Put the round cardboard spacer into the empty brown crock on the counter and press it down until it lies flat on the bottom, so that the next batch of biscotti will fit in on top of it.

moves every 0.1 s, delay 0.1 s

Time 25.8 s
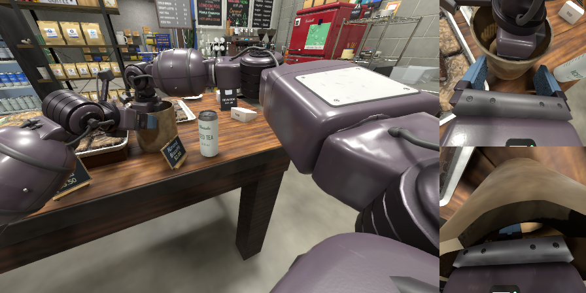C533 R440565377500600500514500599000e524514356 L437547363517546587598500481088e394568256

R500503500
hold
R500504500
R500506500
R500507500
R500508500
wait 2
R500504500
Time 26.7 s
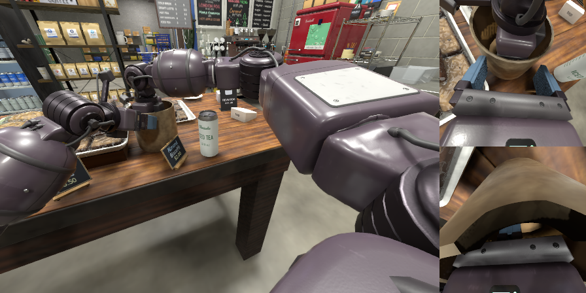C533 R440565377500600500514500599000e524514356 L437547363517547587598500481088e394569256

R500499500
R500490500 L499499499
R500478500 L499498496
R500465500 L499496491
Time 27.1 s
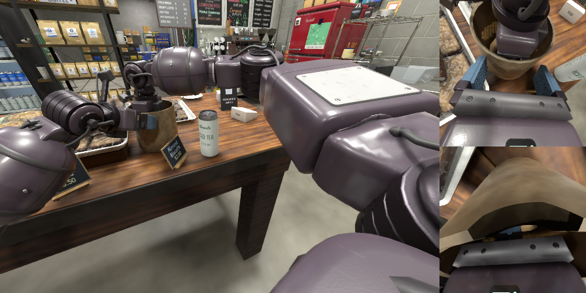C533 R440562376500600500514500599000e525513355 L437547362517547587598500481088e394568256

R500460499 L498496488
R500458499 L497497487
R500459500 L497497487
R500466500 L498497490
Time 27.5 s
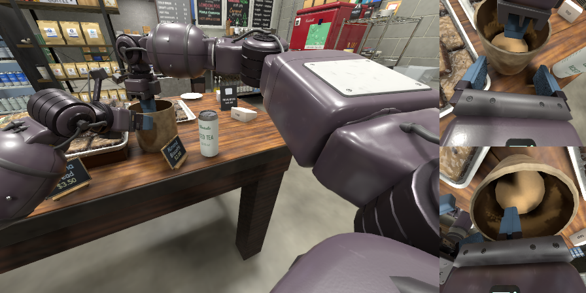C533 R440546376500600500514500599000e524506354 L436545357517547587598500481088e392569254

R500477499 L499498495
R500490500
L500501500
hold
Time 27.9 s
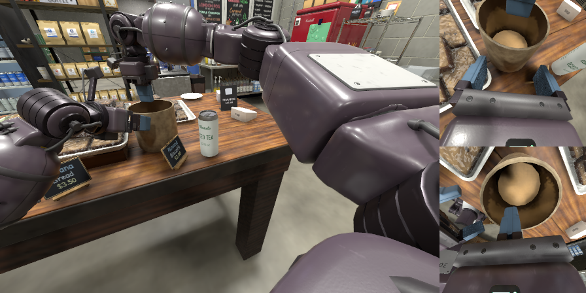C533 R440537376500600500514500599000e523502353 L436544355517547587598500481088e391569252

hold
R501498498501500501540 L499499497
R503496496503500503540e511493500 L499499492
R508490492507500506540 L500497483
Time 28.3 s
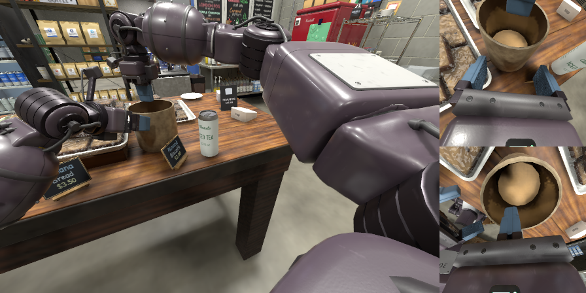C533 R440537376499600501514499599000e524502352 L435544354517547587598500481088e390569252

R513484488509500509540 L501494474
R515482485511500511540 L501494470
R514481485512500511540 L500494470
R514481484512500511531 L499494470
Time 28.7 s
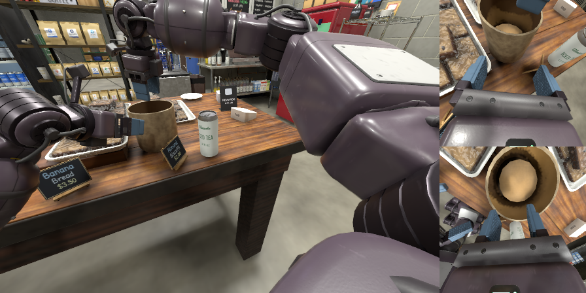C533 R445531371486598515515487598057e535497353 L436542344517546587598500481088e387570248

R515480484511500511500 L500494471
R515481485511500511500 L501495479
R513482486510500510500 L501498488499500500500
R509487490508500508500 L499500495
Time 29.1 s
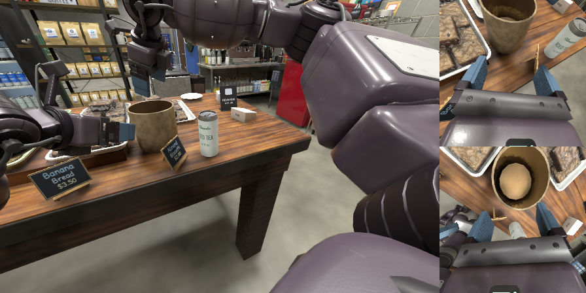C533 R451523365471590531518473595080e549494353 L436540334517546587598500481088e383571242

R506492494505500505500
hold
hold
hold
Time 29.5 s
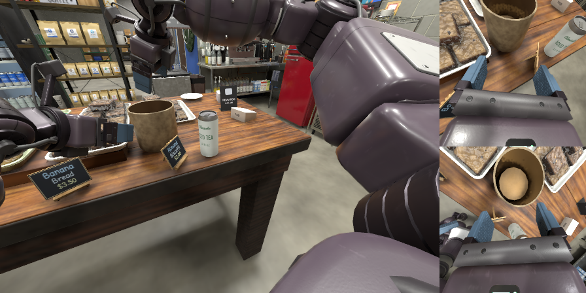C533 R453520362465586536520469593080e556492352 L436540333517547587598500481088e383571242

hold
hold
R500500500
L500500500
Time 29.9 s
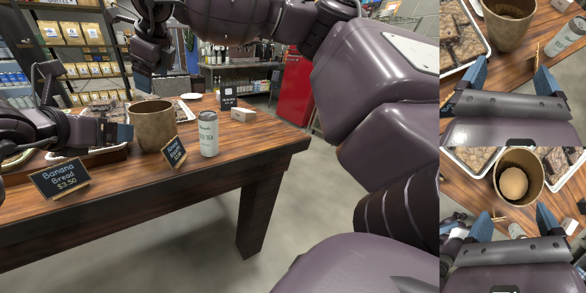C533 R453520363465586536520469593080e556492352 L436540333517547587598500481088e383571242

hold
hold
hold
hold
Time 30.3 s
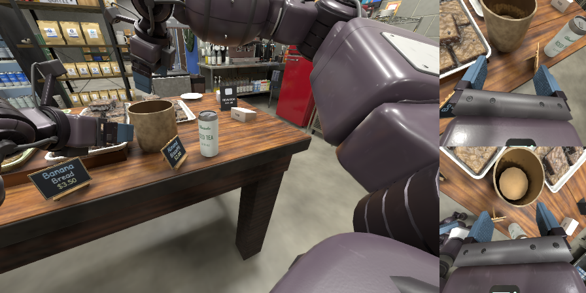C533 R453520363465586536520469593080e556492352 L436540333517547587598500481088e383571242

done
